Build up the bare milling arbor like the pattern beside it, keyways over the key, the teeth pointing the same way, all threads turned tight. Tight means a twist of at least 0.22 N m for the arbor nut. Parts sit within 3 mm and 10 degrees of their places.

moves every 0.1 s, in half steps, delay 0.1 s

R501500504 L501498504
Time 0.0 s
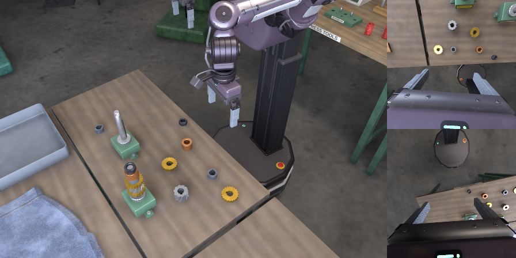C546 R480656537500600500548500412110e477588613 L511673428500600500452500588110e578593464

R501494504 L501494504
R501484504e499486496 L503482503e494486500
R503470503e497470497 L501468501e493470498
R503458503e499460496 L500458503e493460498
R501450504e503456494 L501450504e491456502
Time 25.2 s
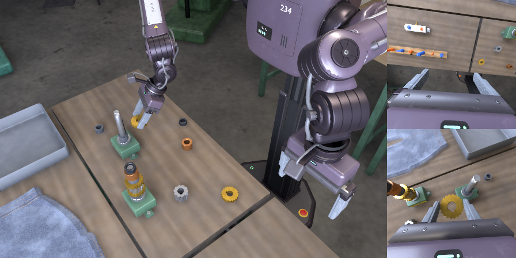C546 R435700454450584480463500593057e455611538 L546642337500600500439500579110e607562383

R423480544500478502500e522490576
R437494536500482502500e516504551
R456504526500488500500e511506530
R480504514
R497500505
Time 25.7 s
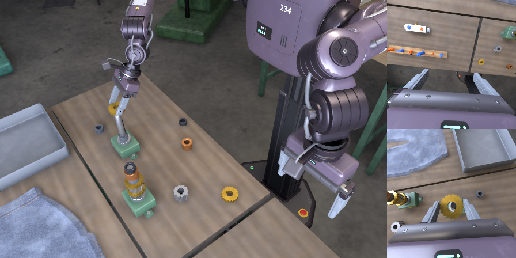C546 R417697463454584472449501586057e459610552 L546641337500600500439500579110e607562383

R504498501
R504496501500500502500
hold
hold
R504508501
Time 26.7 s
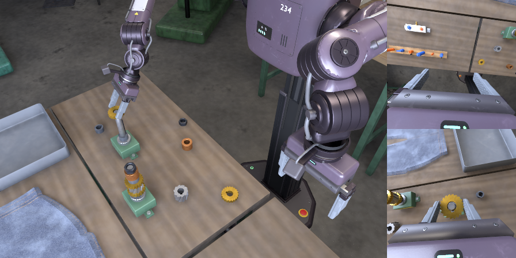C546 R417704463453584472449500586058e458613550 L546642337500600500439500579110e607562383

R501558502
R503560503
R501562502
R501560502e490520473
R503548503
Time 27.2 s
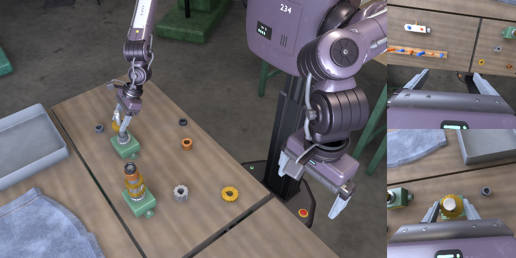C546 R417721463453584472449500586057e457619545 L546642337500600500439500579110e607562383

R503534503
R501524502
R501516502
hold
hold
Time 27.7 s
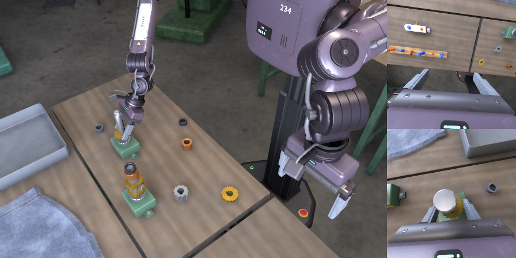C546 R417729463453584472449500586057e456622542 L546641337500600500439500579110e607562383

hold
R501498502500500500500
hold
hold
hold
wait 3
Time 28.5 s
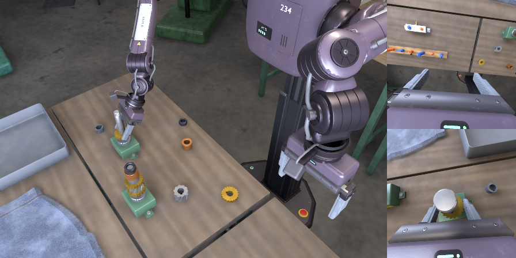C546 R417729463453584472449500586057e456622542 L546642337500600500439500579110e607562383

hold
R501498502500500500527
hold
hold
hold
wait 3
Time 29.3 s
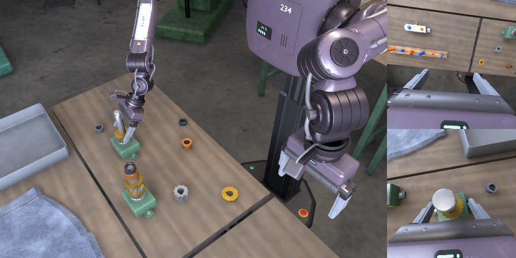C546 R417729463453584472449500586084e456622542 L546642337500600500439500579110e607562383

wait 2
R506498501
R523490508500502500500
R545480511500506500500
R566476498500510500500
R584476478500512500500
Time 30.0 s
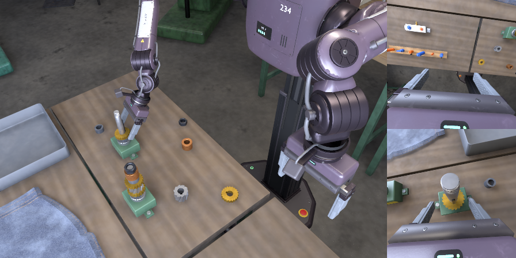C546 R426726463452584474452500588084e457622544 L546641337500600500439500579110e607562383

R585484458500514500500
R579492440500514500495e485520412
R572500429500512500500
R567504424500512500490
R561508423500514500500
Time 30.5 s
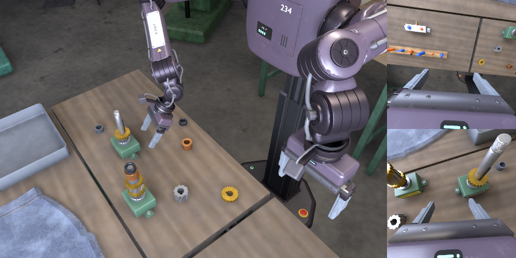C546 R448724447449584480463500593082e455628522 L546642337500600500439500579110e606562383

R559510420500514500500
R557514420500514500500e532538382
R554516419500514500500
R550518418500514500500
R547522419500512500500
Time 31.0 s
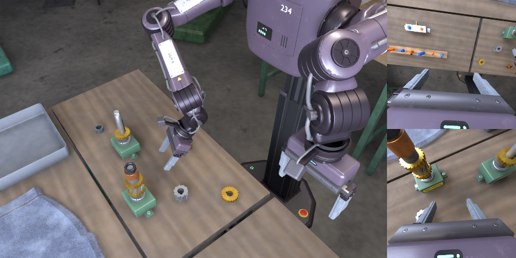C546 R464729424447584487476500597074e466639492 L546642337500600500439500579110e607562383

R545526421500512500500
R540528425500512500500
R528528445498508500500
R517524467498506500500
R505512487
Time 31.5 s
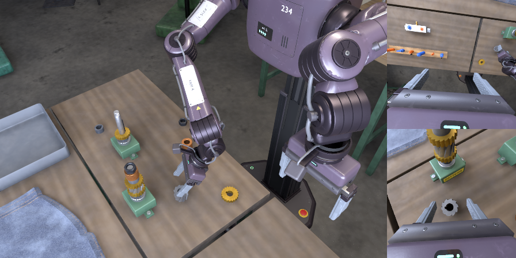C546 R473737406446584493486500599074e483646474 L546642337500600500439500579110e607562384

R502502500
hold
hold
R500518502
R499538504
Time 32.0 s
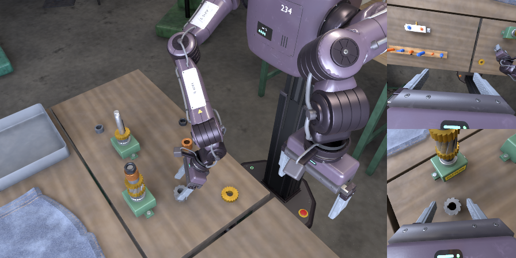C546 R473739406446584492486500599074e484647473 L546642337500600500439500579110e607562384

R501542504
R501536504
R501520502
hold
R501498504
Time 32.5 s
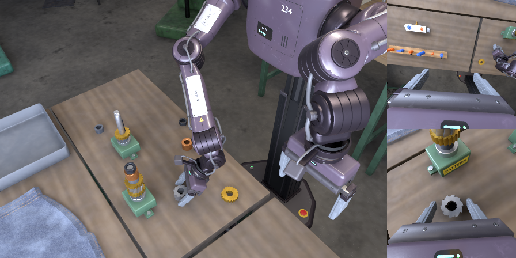C546 R473747406446584492486500599074e487650473 L546642337500600500439500579110e607562384

R501498504500500500462
hold
hold
hold
hold
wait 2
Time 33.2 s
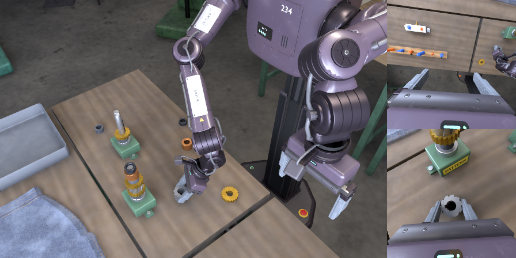C546 R473747406446584492486500599048e487650473 L546642337500600500439500579110e607562384

hold
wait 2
R497480505500490500500
R493464511500480500500
R483450516500472502500
R480444524500466502500
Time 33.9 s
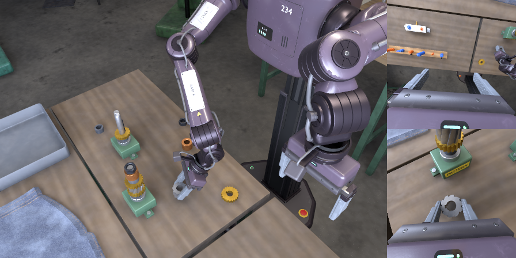C546 R472741407448584485473500596048e478645478 L546642337500600500439500579110e607562384

R476444531500464500500e436440550
R473448532500464500500e441438555
R471452532500464500500e448438559
R471454534500464500500
R470454536500466500500
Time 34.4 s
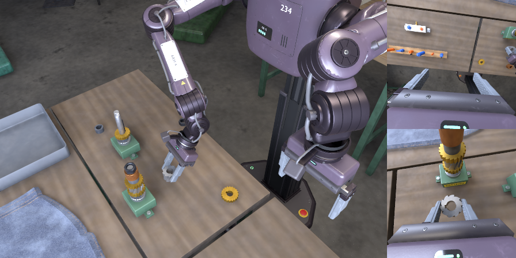C546 R464727415456584468441500581048e461628494 L546642337500600500439500579110e607562383

R470456538500466500500
R468456537500464500500
R468456537500464500500
R468458537498464500500
R468460537498464500500e493472583
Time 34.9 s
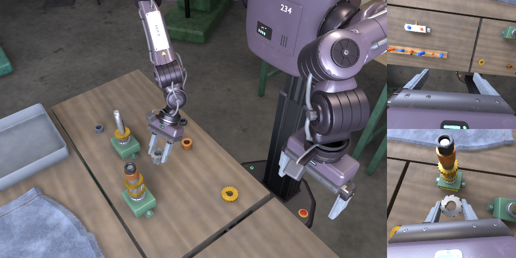C546 R454716425470584455417500556048e454614516 L546642337500600500439500579110e607562383

R467460539500464502500e498486582
R467462541500464502500e503490577
R465462541500464500500e508496574
R464466543500464500500e510502565
R464468543500464502500e511492552
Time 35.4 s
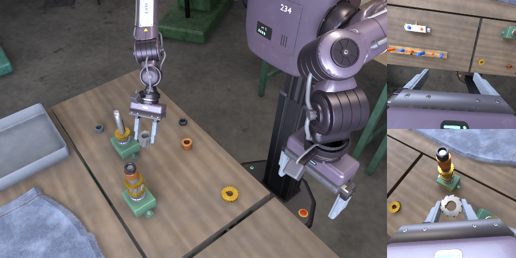C546 R444706435487584447403500524048e455611539 L546642337500600500439500579110e607562383

R464468543500464502500e511484538
R464468543500464500500
R464470543500464500500e508494525
R464472545500464500500e506502518
R464476545500464500500
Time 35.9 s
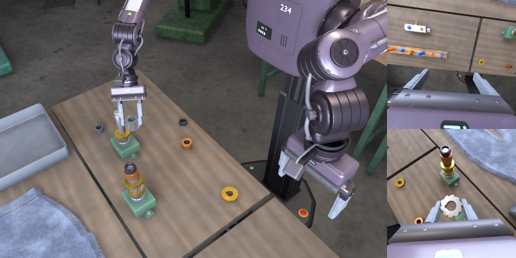C546 R434698447506584446401500489048e458609549 L546642337500600500439500579110e607562383

R462478544500464502500
R462482546500464502500
R463488546502464500500e491496471
R464496545502466500500
R473500534500474500500
